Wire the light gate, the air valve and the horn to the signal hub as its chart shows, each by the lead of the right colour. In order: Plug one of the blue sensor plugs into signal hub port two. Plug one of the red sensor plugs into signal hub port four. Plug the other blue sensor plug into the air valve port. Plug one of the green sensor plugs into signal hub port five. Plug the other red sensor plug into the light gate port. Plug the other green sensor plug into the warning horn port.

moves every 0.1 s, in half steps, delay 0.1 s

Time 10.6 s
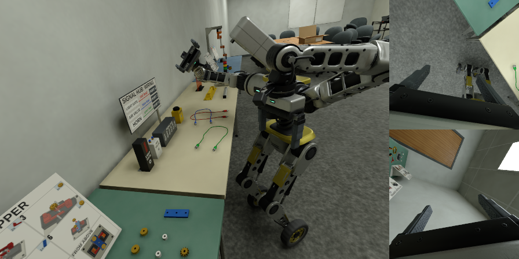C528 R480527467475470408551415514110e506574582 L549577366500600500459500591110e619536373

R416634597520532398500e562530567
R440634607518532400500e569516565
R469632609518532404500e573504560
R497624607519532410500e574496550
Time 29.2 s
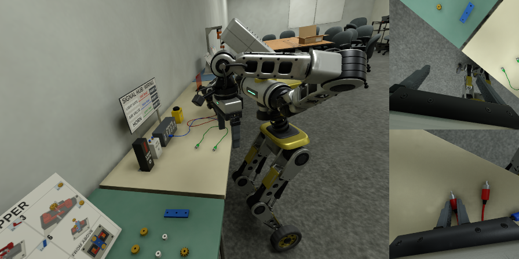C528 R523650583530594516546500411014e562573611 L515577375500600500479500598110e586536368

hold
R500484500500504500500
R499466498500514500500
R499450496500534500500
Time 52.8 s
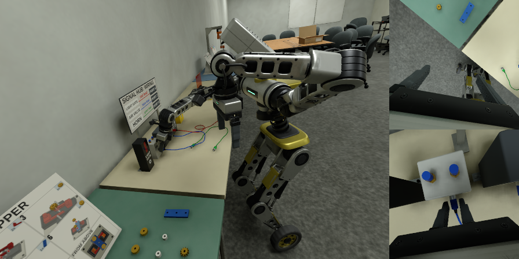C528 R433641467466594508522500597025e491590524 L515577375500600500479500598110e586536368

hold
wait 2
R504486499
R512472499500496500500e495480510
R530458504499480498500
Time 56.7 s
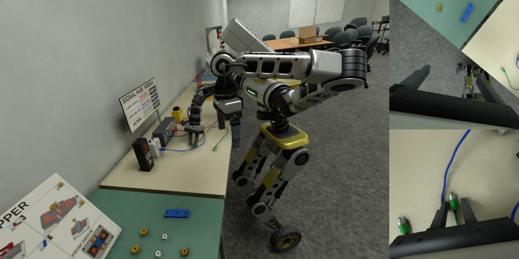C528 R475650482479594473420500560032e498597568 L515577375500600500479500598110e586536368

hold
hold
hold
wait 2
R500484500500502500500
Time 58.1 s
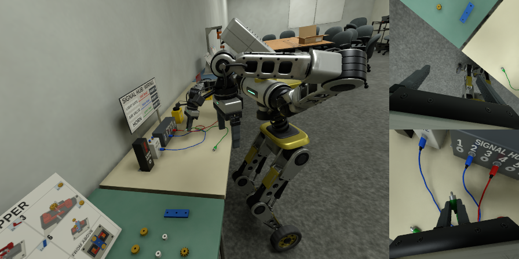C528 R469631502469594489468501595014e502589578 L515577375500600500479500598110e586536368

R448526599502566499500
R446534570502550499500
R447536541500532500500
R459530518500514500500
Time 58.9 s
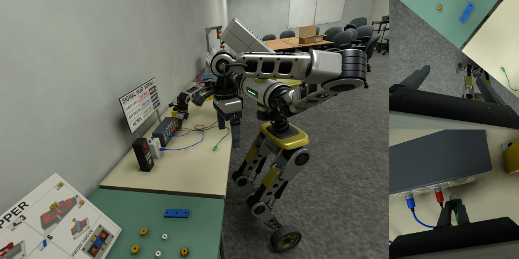C528 R452641526469595507522500597014e507591584 L515577375500600500479500598110e586536368

hold
R496498507
R490496515501500502500
R485498513
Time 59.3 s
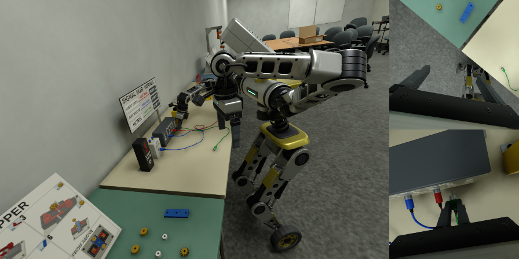C528 R451640528468594507522500598014e507591585 L515577375500600500479500598110e586536368

R483500505
R480500502
R478498504
R474500505
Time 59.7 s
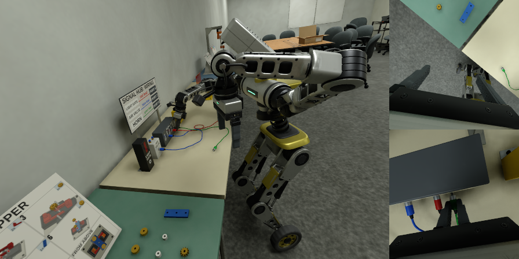C528 R448640529468595507522500598014e507591584 L515577375500600500479500598110e586536368

R473500506
R474500505
hold
hold
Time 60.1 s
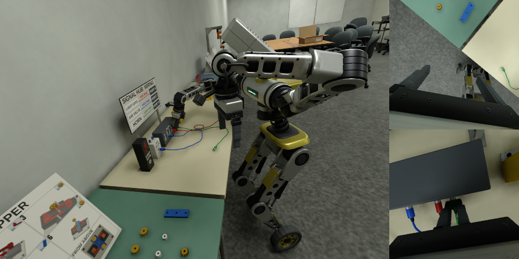C528 R447640529470595507522500598014e506591583 L516577375499600500479500598110e586536368

R494500502
R504500499
R506500498
hold
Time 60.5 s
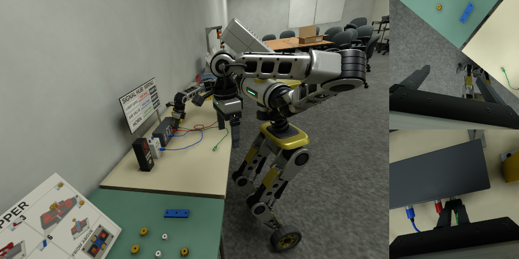C528 R447641529467594507522500598014e506591584 L515577376500600500479500598110e586536368

hold
R504500499499500498511
hold
hold
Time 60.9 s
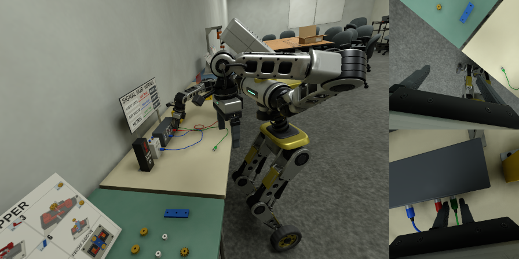C528 R447641529468594507522500598025e507591584 L515577375500600500479500598110e586536368

R500500500
hold
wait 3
R504488499
R510472497e498484501
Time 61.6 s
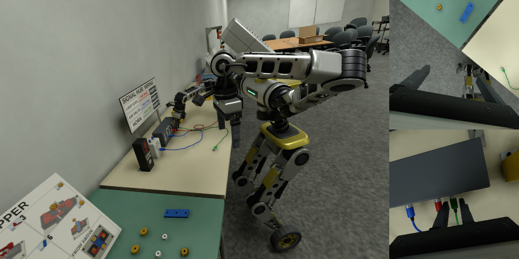C528 R447640529468595507522500597025e507591584 L515577375500600500479500598110e586536368

R518452497e499476502
R526434495502500499507e499476502
R533416490e499472502
R540404486500500500500e495466497
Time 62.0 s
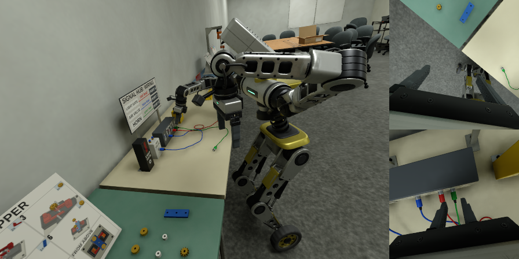C528 R452628528468594508522500597032e507587585 L515577376500600500479500598110e586536368

R540404486e494464495 Le501500502
R538412487e490468493
R532426488e493466490
R526442490e499458496
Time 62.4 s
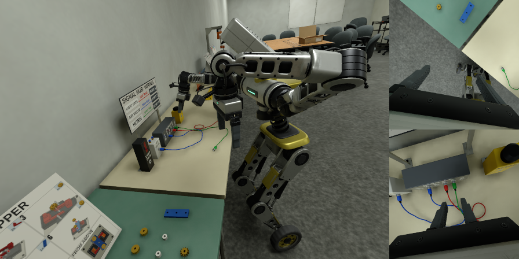C528 R460608525468594507522500598032e506579584 L515577375500600500479500598110e586536368

R517460493e502460499
R510476497
R506490498
R502498499
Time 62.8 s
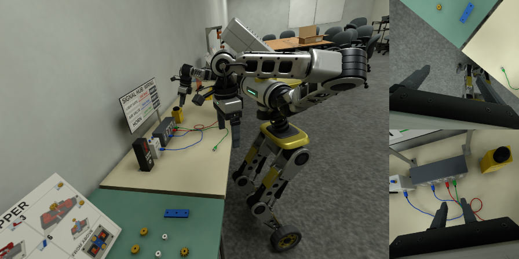C528 R464600524468594508522500597032e505572584 L515577375500600500479500598110e586535368

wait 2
B500500501
B496500509
B490500525
R501498498 L504500499 B483499541
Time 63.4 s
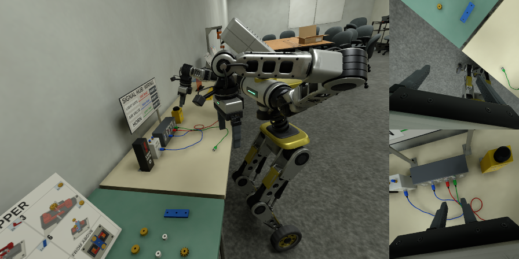C528 R464600522468594507520500598032e504572581 L518577374500600500477500597110e592535368

B478499554
L504500499 B474499562
B474499565
R502500498 L502498500 B475498562
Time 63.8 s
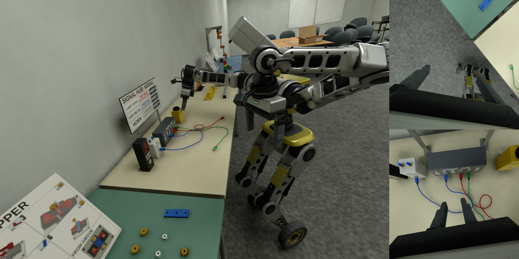C528 R468600505467594502506500600032e499572571 L544577368500600500463500593110e615536372

B478498553
R498500502 B483499541
B490500525
L496502500
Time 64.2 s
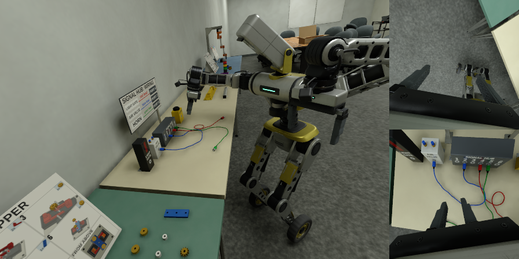C528 R476600488467594497489500599032e496572558 L574577365499600500448500586110e643536381

R498502502 L494502500
hold
hold
hold
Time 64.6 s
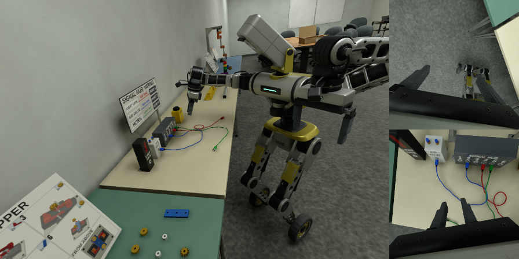C528 R477600487467594496488500599032e496572557 L575577365500600500447500585110e644536382

hold
R506504508500490500500
R513510519500476500500
R520514529500458500500
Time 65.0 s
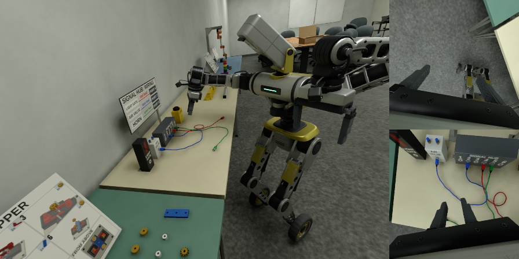C528 R477600488467594495485500599032e496572558 L575577365500600500447500585110e645536382

R526518538500442500500
R531522544500430500500
R535524548500420500500
R539524550500416500500
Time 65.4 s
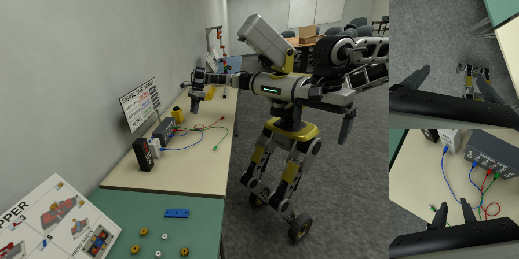C528 R483604496472594482446500584032e503576573 L575577365500600500447500585110e645536382

R539526552500416500500
R539526552500416500500
R541524553500416500500
R541524555500416500500
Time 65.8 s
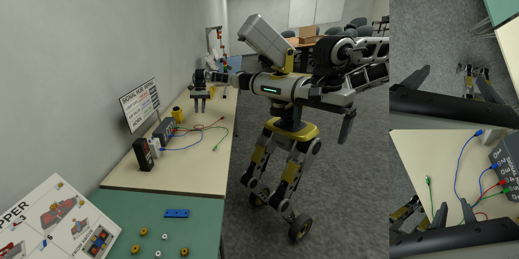C528 R492610507488594469406500535032e518578591 L575577365500600500447500585110e645536382

R541526557500416500500
R541526559500416500500
R541524559500416500500e535500520
R541524559502416500500e527504514
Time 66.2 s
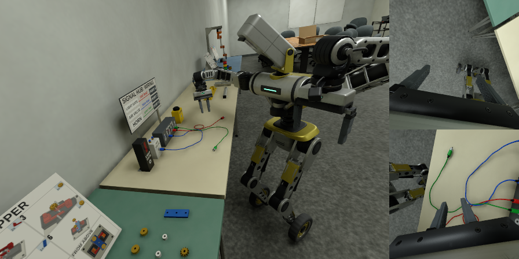C528 R502616521512594468406500465032e533576600 L575577365500600500447500585110e645536382

R538526560500416500500e525504514
R538526562500416500500
R536524562500416500500
R536526562502416500500
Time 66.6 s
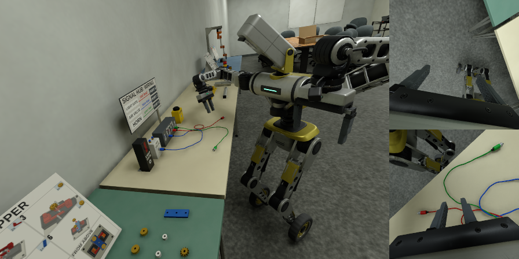C528 R510621533527594479439499421032e537577602 L575577365500600500447500585110e645535382

R536526562502416500500
R534528562500416500500
R532530562500416500500
R531532558500418500500e533496510
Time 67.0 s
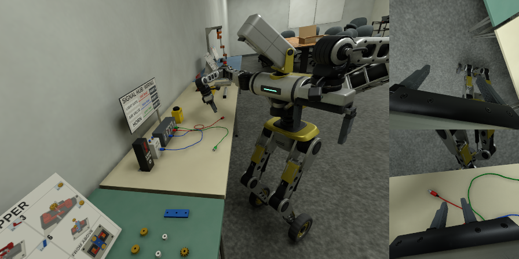C528 R518627547534594499499500400032e543575604 L575577365500600500447500585110e645536382

R527534550500424500500e528498506
R520536539500434500500e522496503
R514534529500448500500e518492503
R513532519500466500500e512494501
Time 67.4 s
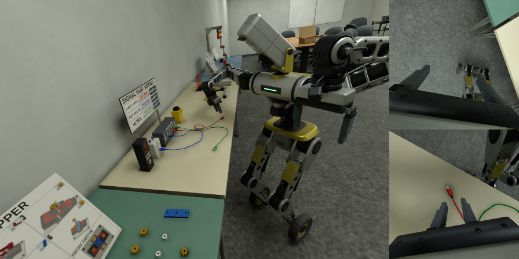C528 R524635559528594519557500418032e550574606 L575577365500600500447500585110e645536382

R507526510500480500500e508496502
R504516504
hold
hold
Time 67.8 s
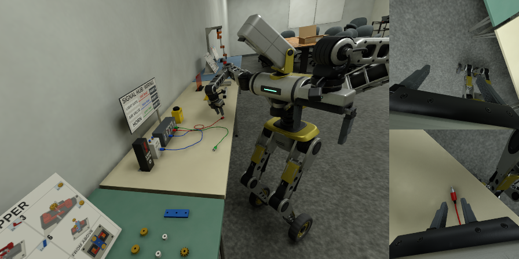C528 R525640561526594523568500426032e551573606 L575577365500600500447500585110e645536382

hold
R502512502
R506526506
R509536513
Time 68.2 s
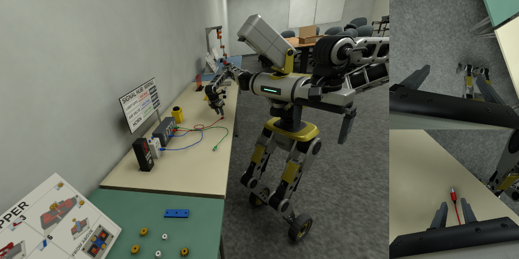C528 R526641561526594523567500426032e551573606 L575577365500600500447500585110e645536382

R511538513
R509530509
R506520504
hold
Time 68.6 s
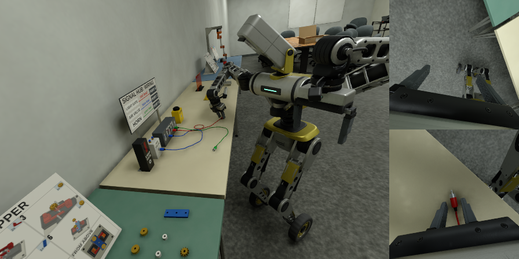C528 R528649563526594523567500426032e552572606 L575577365500600500447500585110e644536382

R500502500
R500500500
R500500500500498500468
hold
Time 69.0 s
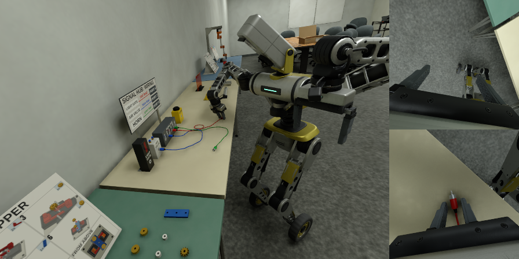C528 R528650563526594523567500426032e552572606 L575577365500600500447500585110e644536382

hold
hold
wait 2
R500482500500506502500
R500462498500514502500
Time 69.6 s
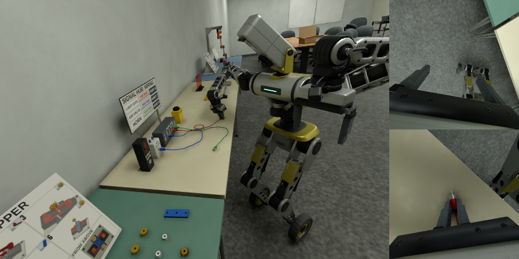C528 R528650563525594523568500427014e552572606 L575577365500600500447500585110e644536382

R498438494502530500500e524510505
R493420482504550500500
R479422455504566502500
R464436428506576500500
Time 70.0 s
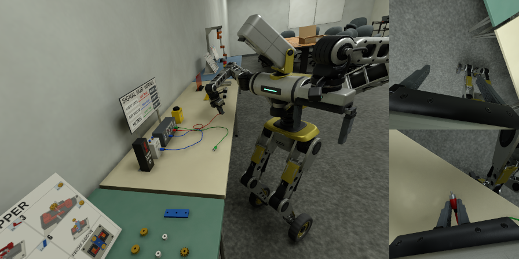C528 R527637561529594518549502413014e556573607 L575577365500600500447500585110e644536382

R451462409506580498500
R444484396506582498500
R442498392506582498500
R442502392504582500500
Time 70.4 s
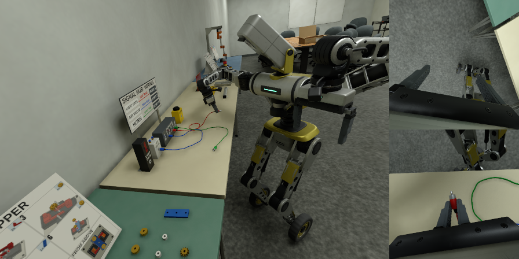C528 R516627540535594501484507402014e531577599 L575577365500600500447500585110e645536382

R440502392504582500500
R440500392504582498500
R438502392504582496500
R438502394502582496500e441508446
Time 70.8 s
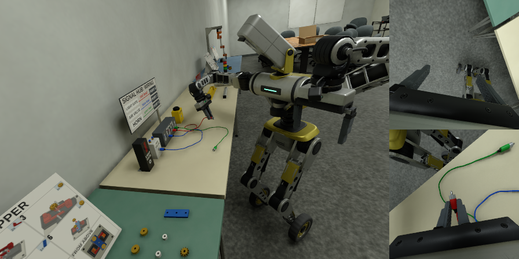C528 R504628519532594486435511424014e519580591 L575577365500600500447500585110e645536382

R438502394502582496500e447502447
R436502394502582496500
R434502394500582496500
R434502396498582496500
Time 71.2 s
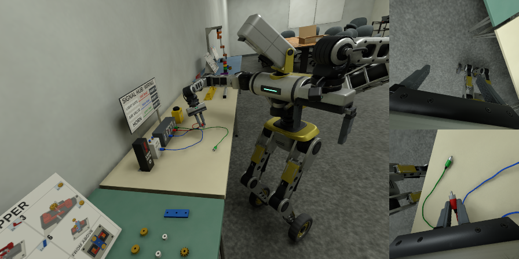C528 R491628496523593471404516476014e506582578 L575577365500600500447500585110e645536382

R434502398498582496500
R434502398498582496500
R434500398498582496500e465496414
R434500398496582498500e470490408
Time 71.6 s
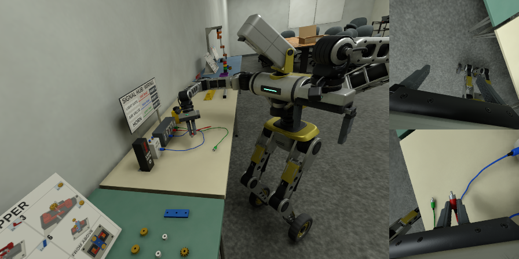C528 R477628473505592462409520537014e497583562 L575577365500600500447500585110e645536382

R432500400496582500500
R432502402494582498500
R428504403494582500500
R423510411494582500500
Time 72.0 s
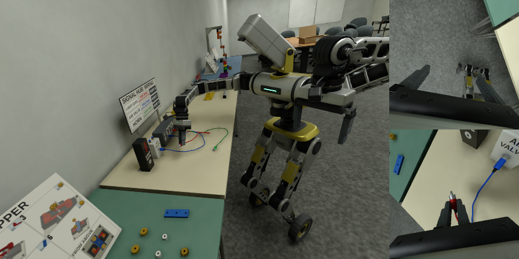C528 R462628451484592463448524582014e492582540 L575577365500600500447500585110e645535382

R416520433494578502500
R410532456494574504500e518506399
R417538483496558504500e521510421
R428536502498540502500e522516439
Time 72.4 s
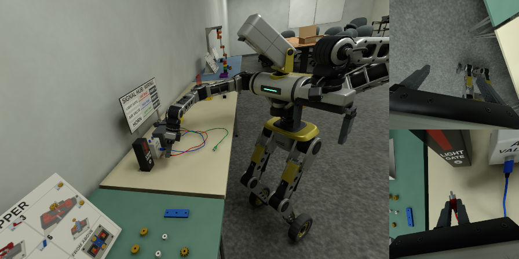C528 R444633436466591474503528596014e494583515 L575577365500600500447500585110e645535382

R447532511500522502500e515512457
R463522510500508504500
R482510507
hold
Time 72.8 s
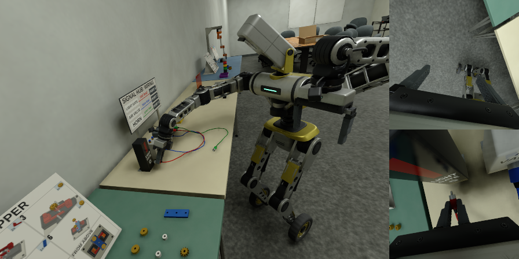C528 R433639437461590480522530593014e497585505 L575577365500600500447500585110e645536382

R498500502
hold
hold
hold
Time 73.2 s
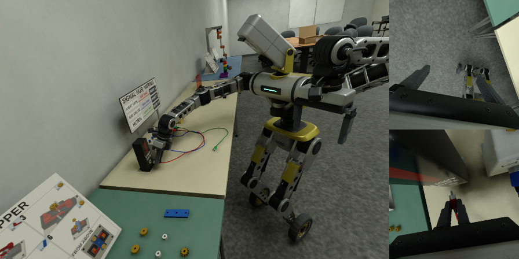C528 R432640437460590480521530593014e497585505 L575577365500600500447500585110e645536382

hold
R495504510
R489506517
R483504515
R484502507
R482500501
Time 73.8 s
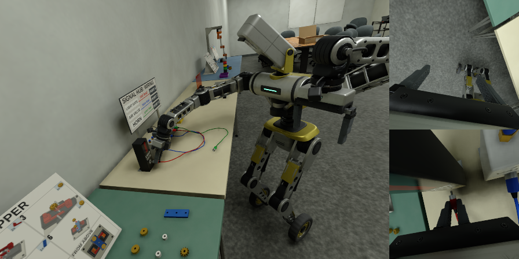C528 R429640440460590480521530593014e497586506 L575577365500600500447500585110e645536382

R478498503
R472500504
R472500506
R476502505
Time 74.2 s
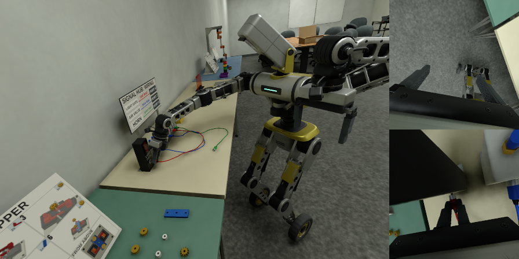C528 R427640440462590481522529593014e499586501 L576577365500600500447500585110e645536382

hold
hold
R492500502
R502500498500500506500
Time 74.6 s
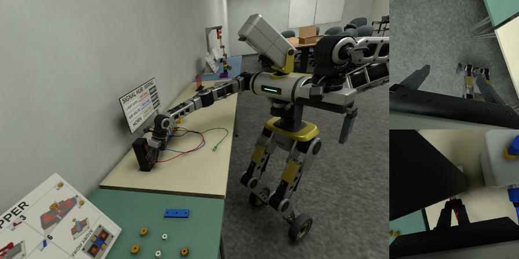C528 R426640440462591481522529593014e500586500 L576577365499600500447500585110e645536382

R504500498
hold
hold
hold
